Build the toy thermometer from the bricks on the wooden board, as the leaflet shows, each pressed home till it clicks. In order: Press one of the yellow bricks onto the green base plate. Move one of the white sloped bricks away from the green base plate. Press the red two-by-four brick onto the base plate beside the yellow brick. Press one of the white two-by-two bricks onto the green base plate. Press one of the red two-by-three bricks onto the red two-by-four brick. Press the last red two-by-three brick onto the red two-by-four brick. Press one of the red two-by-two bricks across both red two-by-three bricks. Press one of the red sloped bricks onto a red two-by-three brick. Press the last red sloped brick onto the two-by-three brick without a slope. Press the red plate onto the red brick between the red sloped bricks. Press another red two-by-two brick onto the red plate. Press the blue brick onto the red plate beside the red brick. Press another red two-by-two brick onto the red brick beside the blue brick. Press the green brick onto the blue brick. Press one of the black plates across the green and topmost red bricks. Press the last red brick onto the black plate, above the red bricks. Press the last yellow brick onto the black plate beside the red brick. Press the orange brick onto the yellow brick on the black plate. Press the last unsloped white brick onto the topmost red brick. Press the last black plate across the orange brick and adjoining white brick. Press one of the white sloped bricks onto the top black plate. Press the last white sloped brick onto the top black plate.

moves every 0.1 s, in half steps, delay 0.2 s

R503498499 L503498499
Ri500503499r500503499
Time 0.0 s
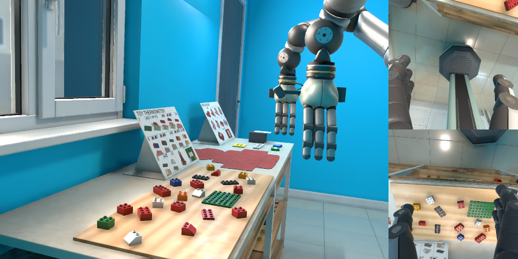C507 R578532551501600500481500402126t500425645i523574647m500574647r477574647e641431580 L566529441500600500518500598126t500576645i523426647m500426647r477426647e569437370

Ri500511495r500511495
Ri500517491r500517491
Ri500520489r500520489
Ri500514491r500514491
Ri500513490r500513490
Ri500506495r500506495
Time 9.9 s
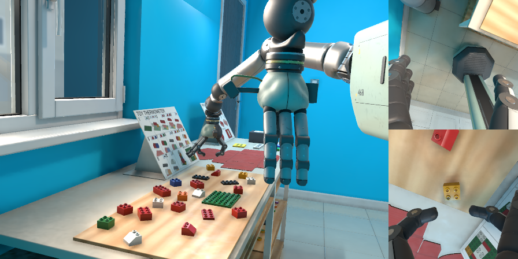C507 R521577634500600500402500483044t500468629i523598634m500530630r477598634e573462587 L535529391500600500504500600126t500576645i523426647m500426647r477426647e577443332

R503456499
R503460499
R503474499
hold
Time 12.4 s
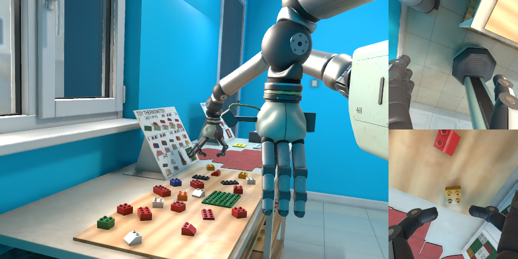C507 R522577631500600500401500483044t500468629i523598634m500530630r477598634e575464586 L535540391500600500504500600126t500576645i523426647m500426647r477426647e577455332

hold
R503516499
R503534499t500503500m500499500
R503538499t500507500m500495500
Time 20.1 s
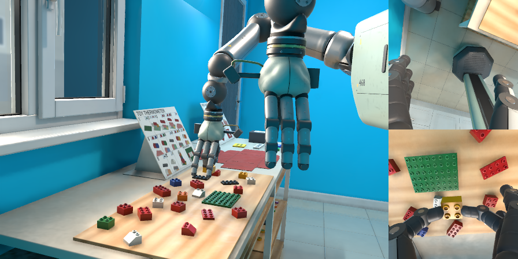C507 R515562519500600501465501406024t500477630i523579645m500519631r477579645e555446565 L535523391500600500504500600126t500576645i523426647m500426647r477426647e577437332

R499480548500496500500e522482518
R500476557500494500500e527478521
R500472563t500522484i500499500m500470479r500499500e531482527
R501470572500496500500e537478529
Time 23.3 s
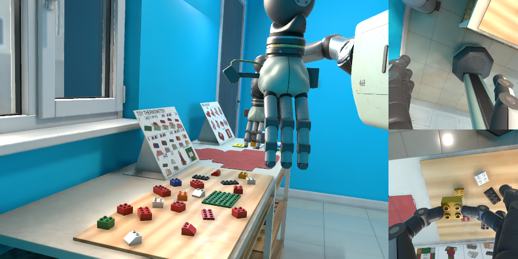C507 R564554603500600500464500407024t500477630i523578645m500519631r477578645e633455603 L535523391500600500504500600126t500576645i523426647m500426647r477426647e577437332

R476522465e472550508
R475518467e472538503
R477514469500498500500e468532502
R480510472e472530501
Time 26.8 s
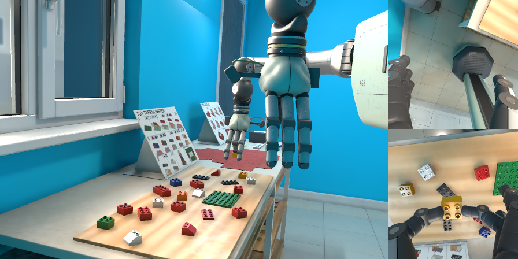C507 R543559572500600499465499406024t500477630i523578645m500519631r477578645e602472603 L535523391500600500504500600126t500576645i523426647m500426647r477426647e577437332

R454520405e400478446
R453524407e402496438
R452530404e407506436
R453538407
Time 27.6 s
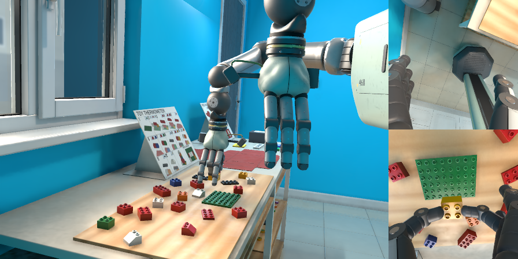C507 R520570528501600500465500406024t500477630i523578645m500519631r477578645e560468578 L535523391500600500504500600126t500576645i523426647m500426647r477426647e577437332

R498514493
hold
hold
hold
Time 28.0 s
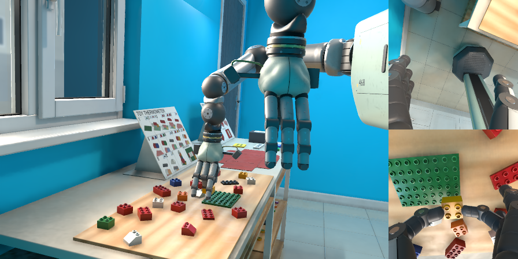C507 R516578519501600500465500406024t500478630i523578645m500519632r477578645e555473572 L535523391500600500504500600126t500576645i523426647m500426647r477426647e577437332

Rm500468478
hold
R501498504
hold
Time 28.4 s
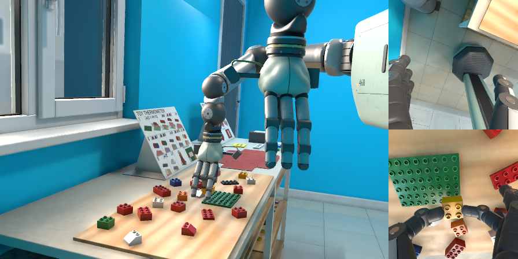C507 R516578519500600500465500406024t500478629i523578645m500520632r477578645e555473572 L535523391500600500504500600126t500576645i523426647m500426647r477426647e577437332

hold
hold
R504510499497500503500
R507520498494500506500
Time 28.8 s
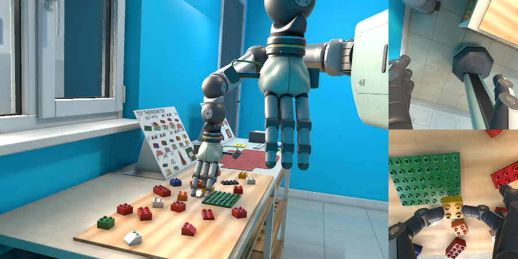C507 R516578520500600499465500406024t500478629i523578645m500520632r477578645e556473572 L535523391500600500504500600126t500576645i523426647m500426647r477426647e577437332

R507520498
R503516499
R500514500499500502500
R502510501
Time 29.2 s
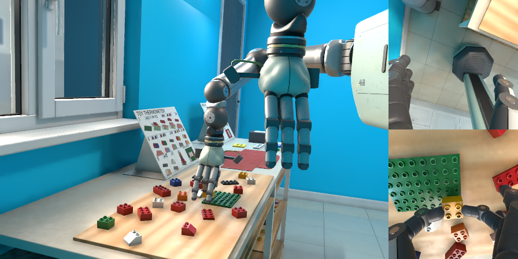C507 R516582519498600497465496406024t500478629i523578645m500520632r477578645e557475574 L535523391500600500504500600126t500576645i523426647m500426647r477426647e577437332

R501504498
R501502496
R503502497e496498494
R506500500e499494497 Le496504501
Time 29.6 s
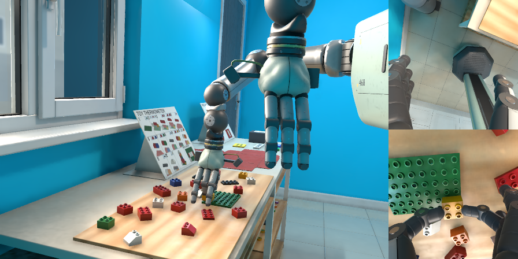C507 R516584519497600497465496406024t500478629i523578645m500520632r477578645e557476574 L535523391500600500504500600126t500576645i523426647m500426647r477426647e577437332

R505500504t500520486m500468476
R502500507
R500500506
R497500501
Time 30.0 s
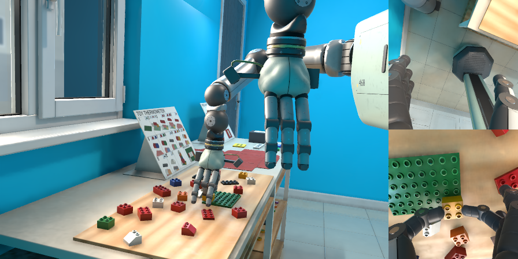C507 R516584519497600496465496406024t500478629i523578645m500520632r477578645e557476574 L535523391500600500504500600126t500576645i523426647m500426647r477426647e577437332

R499502497
R501504496
R501512496
R503522499
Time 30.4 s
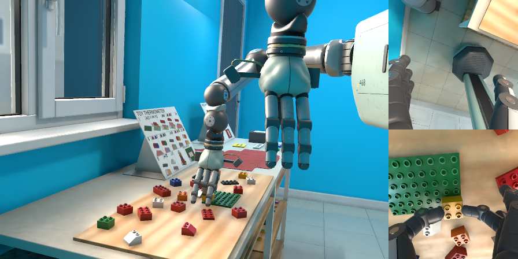C507 R516584519497600497465496406024t500478629i523578645m500520632r477578645e557476574 L535523391500600500504500600126t500576645i523426647m500426647r477426647e577437332

hold
Rt500521488
R504516501
hold
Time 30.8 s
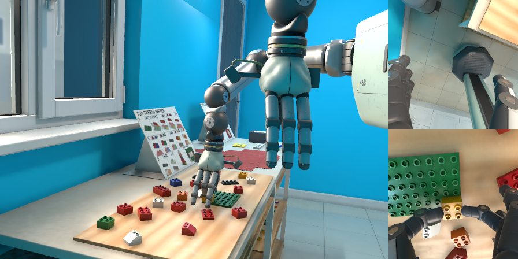C507 R516585519497600497465496406025t500477628i523578645m500519631r477578645e556477573 L535523391500600500504500600126t500576645i523426647m500426647r477426647e577437332

R504514501t500516492m500475485
R504506499t500506498m500490496
R504500499t500499500m500499500
R504498499m500501500
hold
Rt500498500m500502501
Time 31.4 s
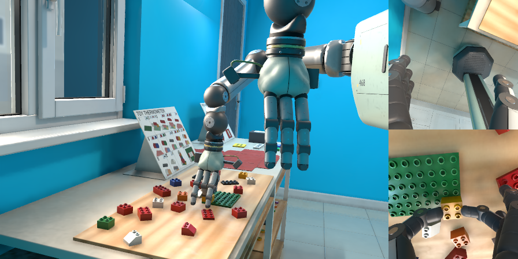C507 R516585519497600497465496406025t500476629i523578645m500519631r477578645e556476573 L535523391500600500504500600126t500576645i523426647m500426647r477426647e577437332

R502498501t500497500i500502499m500504500r500502499
R500494500t500494500i500509496m500508500r500509496
R500486500t500491501i500513493m500510499r500513493
R502478501t500494501i500517490r500517490
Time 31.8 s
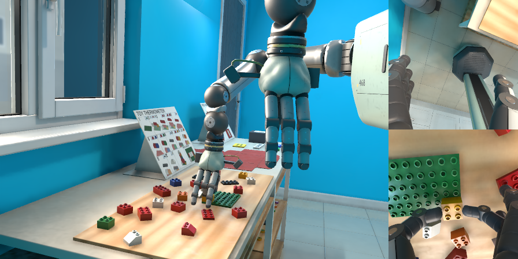C507 R516585519497600497465496406029t500474628i523578644m500522631r477578644e557476574 L535523391500600500504500600126t500576645i523426647m500426647r477426647e577437332

R502472501500498500500i500515490r500515490
R501474503500488500500t500499500i500512491r500512491
R497478508500474500500i500507494r500507494
R493480515502454501500i500504496r500504496
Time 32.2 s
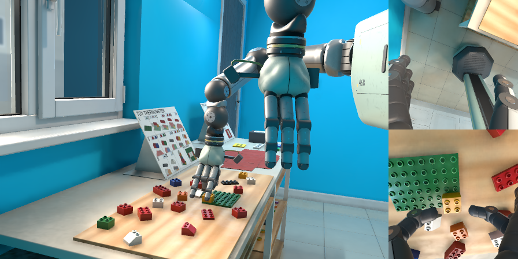C507 R516581519497600497466496406044t500468629i523595636m500530631r477595636e557474574 L535523391500600500504500600126t500576645i523426647m500426647r477426647e577437332

R489480522502436501500e500474500
R484482530502430501500i500502499r500502499e501474498
R482488536504428501500e501480498
R481494538504428499500e496484494
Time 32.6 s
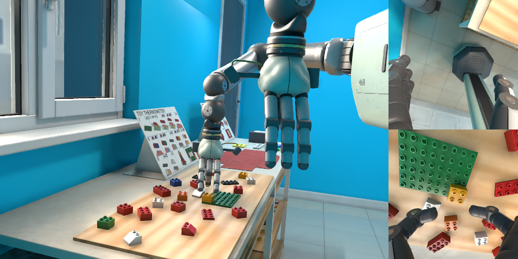C507 R514576523498600496505496400045t500468629i523602629m500531631r477602629e558470575 L535523391500600500504500600126t500576645i523426647m500426647r477426647e577437332

R480496535504426499500e496482494
R484504529504428501500e490488486
R490510524504430499500
R492508512504446501500
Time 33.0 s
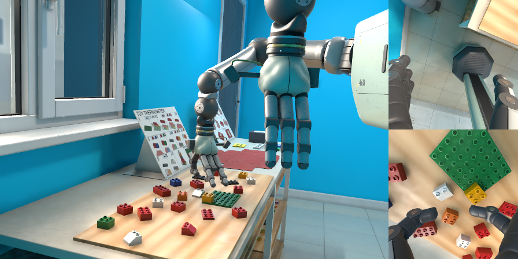C507 R509576531499600498557499418045t500468629i523603629m500531631r477603629e558466575 L535523391500600500504500600126t500576645i523426647m500426647r477426647e577437332

R498512506502464501500
R501504503502482501500
hold
R502498501500500500500
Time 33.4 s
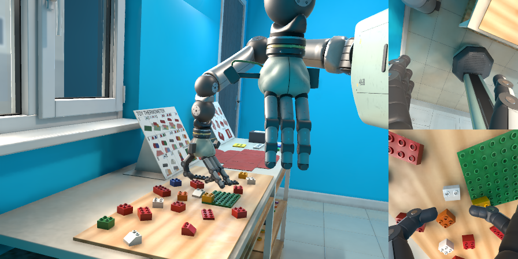C507 R508578533500600500582500443045t500468629i523603629m500531631r477603629e557465573 L535523391500600500504500600126t500576645i523426647m500426647r477426647e577437332

hold
R502502501
R504520508
R504538514500498500500
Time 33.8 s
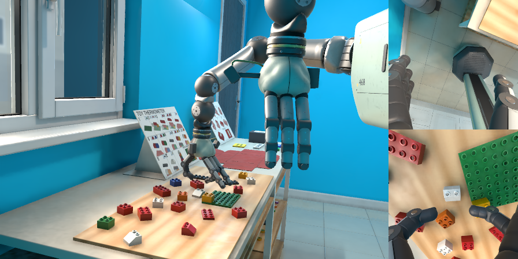C507 R508578533500600500582500443045t500468629i523603629m500531631r477603629e556465573 L535523391500600500504500600126t500576645i523426647m500426647r477426647e577437332

R504542512e499542502
R503534503
R504524501
R502514501
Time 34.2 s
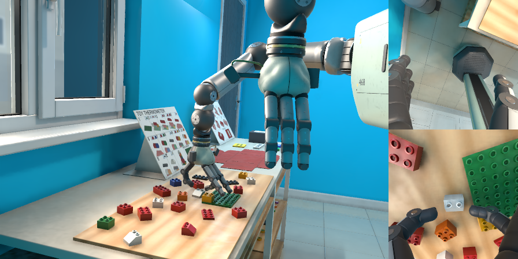C507 R508586535500600500583499444045t500468629i523603629m500531631r477603629e556470573 L535523391500600500504500600126t500576645i523426647m500426647r477426647e577437332

hold
hold
Rt500504500m500498500
Rt500507500m500495500
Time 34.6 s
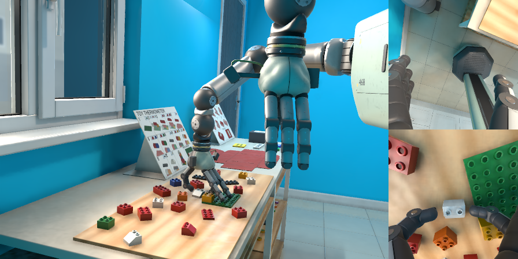C507 R508589535500600500583500444045t500468629i523603629m500531631r477603629e556473573 L535523391500600500504500600126t500576645i523426647m500426647r477426647e577437332

hold
Rm500495500
Rt500503500m500495500
Rt500502500m500495500
Rt500502500m500495500
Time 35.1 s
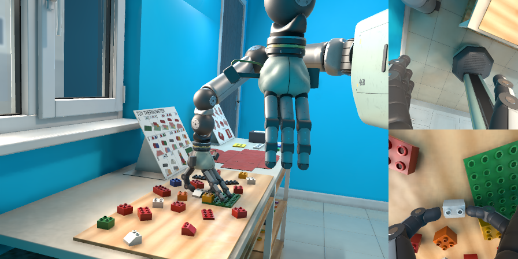C507 R508589535500600500583500444036t500473629i523603629m500527630r477603629e556473573 L535523391500600500504500600126t500576645i523426647m500426647r477426647e577437332

Rt500503500m500495500
Rt500502498m500495498
Rt500509495i500497502m500483491r500497502
Rt500516490i500494505m500473482r500494505
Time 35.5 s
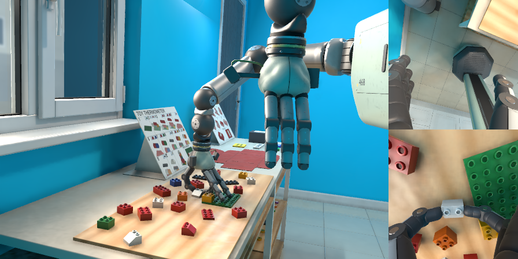C507 R508589535500600500583500444028t500475630i523603629m500522631r477603629e556473573 L535523391500600500504500600126t500576645i523426647m500426647r477426647e577437332

Rt500518489i500493505m500472480r500493505
Rt500520490i500494505m500471481r500494505
R500492500i500494505r500494505
R500486500i500493505r500494505
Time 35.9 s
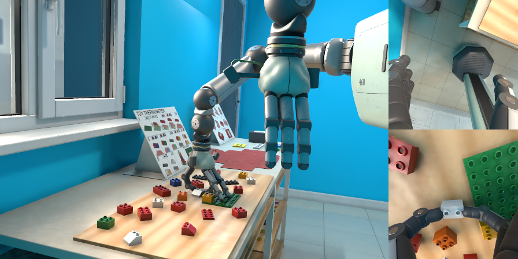C507 R508588535500600500583499444026t500477628i523598633m500520630r477599632e556473573 L535523391500600500504500600126t500576645i523426647m500426647r477426647e577437332

R502476501i500493505m500470479r500494505
R506468502i500493504r500493505
R518460508i500493504r500493504
R535458520i500493504r500496502
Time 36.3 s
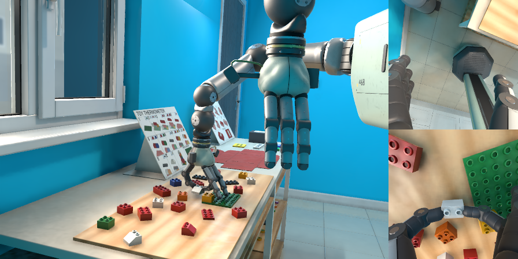C507 R508585535500600500583500444025t500478628i523590639m500521630r477593637e557471574 L535523391500600500504500600126t500576645i523426647m500426647r477426647e577437332

R561466537i500493504r500497502
R583476548i500494503r500495503
R591484555e583510567
R591492557i500497501r500497501
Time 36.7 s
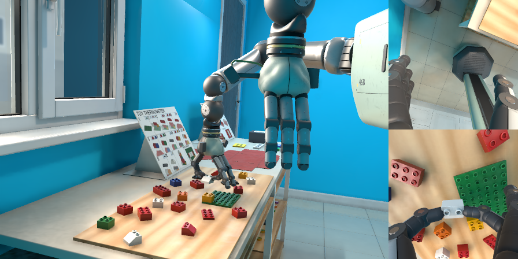C507 R516578540500600500583500444025t500478628i523583643m500521630r477587641e564467582 L535523391500600500504500600126t500576645i523426647m500426647r477426647e577437332

R593500558i500498501r500499501
R591506555r500498501
R588516552
R582526550i500499500r500501499
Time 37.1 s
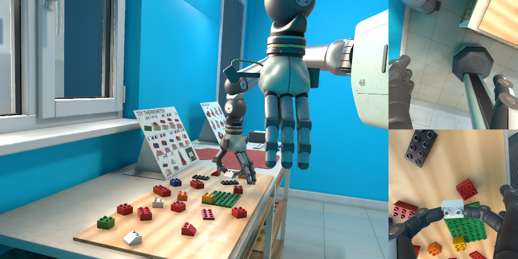C507 R535576553499600500583500444025t500478628i523579645m500521630r477583643e585469596 L535523391500600500504500600126t500576645i523426647m500426647r477426647e577437332

R560532537r500500499
R535534520
R514532509m500469479r500497501
R503530503r500496502
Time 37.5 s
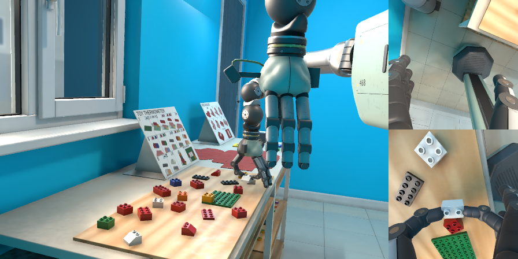C507 R552581563500600500583500444025t500478628i523577645m500521630r477582643e603473603 L535523391500600500504500600126t500576645i523426647m500426647r477426647e577437332

R503524499
R503516499e496512499
R503508499
hold
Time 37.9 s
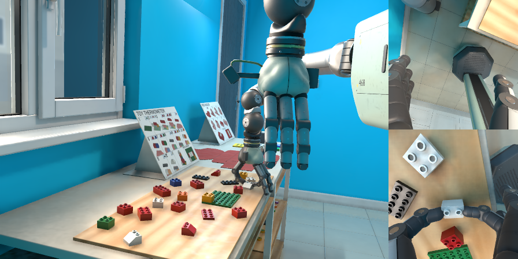C507 R554588564500600500583500444025t500477628i523577645m500520630r477578645e602475603 L535523391500600500504500600126t500576645i523426647m500426647r477426647e577437332

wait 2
R503500499t500510495m500482491
R503498499t500499500m500499500
Rm500500501
Rt500499500m500501500
hold
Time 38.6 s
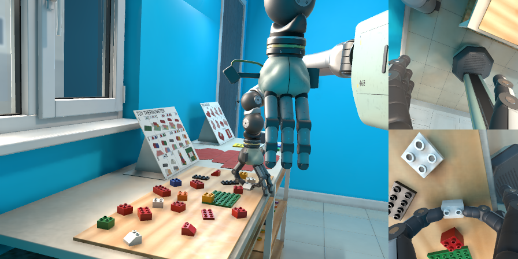C507 R554588564500600500583500444026t500477628i523577645m500520630r477578645e603476603 L535523391500600500504500600126t500576645i523426647m500426647r477426647e577437332

Rt500499500m500501500
R502494501t500495500i500502499m500505499r500502499
R503486499t500491500i500512494m500510499r500513493
R501478498i500517491r500519489
R499470497t500496500i500514492m500505500r500519488
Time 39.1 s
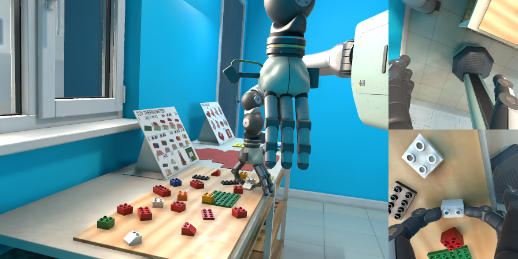C507 R554588564500600500583500444033t500473629i523578645m500524630r477578645e603476603 L535523391500600500504500600126t500576645i523426647m500426647r477426647e577437332

R489462494500496500500i500513491r500513491
R474456489500488500500i500510492m500499501r500508494
R448456479500476500500r500505496
R423458470500468500500i500505496
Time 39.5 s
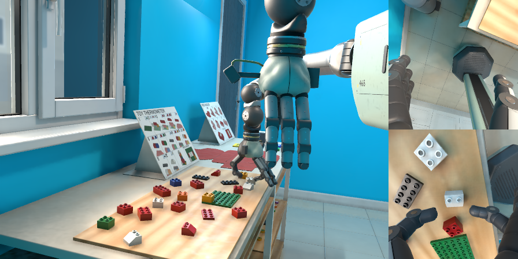C507 R552581564500600500584500446045t500468628i523596635m500531630r477599633e604475603 L535523391500600500504500600126t500576645i523426647m500426647r477426647e577437332

R411466464500460500500
R409474464500456500500r500501499e408480459
R409478464502456501500e408480453
R406480465502456501500e410480447
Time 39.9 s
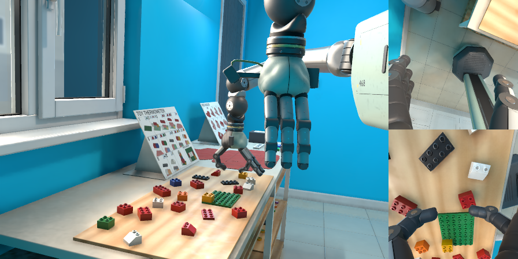C507 R535573557500600499595500470044t500468628i523603629m500530631r477602630e591472599 L535523391500600500504500600126t500576645i523426647m500426647r477426647e577437332

R411488464500458500500
R408490465499456502500
R406494465501456503500
R406496465502456501500
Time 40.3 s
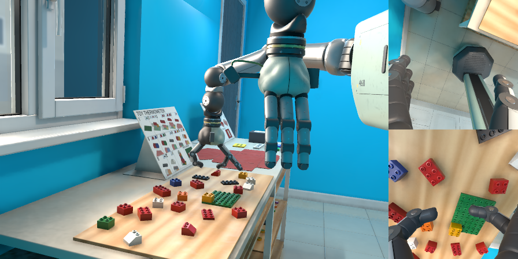C507 R517570550501600500600499499044t500468628i523603629m500530631r477602629e572468588 L535523391500600500504500600126t500576645i523426647m500426647r477426647e577437332

R405500462502456501500
R407506463501456503500
R412516467499458502500
R421522472499464502500
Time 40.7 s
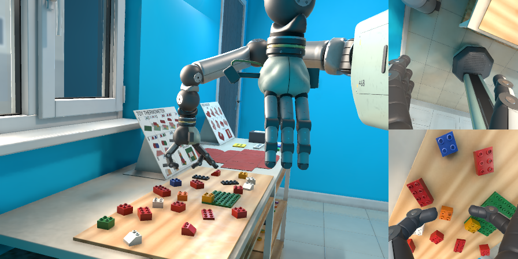C507 R493570541501600500593499537044t500468628i523603629m500530631r477602629e556467572 L535523391500600500504500600126t500576645i523426647m500426647r477426647e577437332

R444528479501474503500
R468530487501484503500
R491518497
R499504502499498502500
